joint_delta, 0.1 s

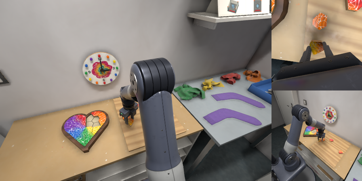R joints 0 37 92 0 52 -29, 493 -2 78, -1 0 -100, 48 -88 0, 42. Torso joints 472. Base. Camera 22 125 709, 73 -26 -63, -34 -94 0

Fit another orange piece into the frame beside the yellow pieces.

R429529448504521413490 B500500500
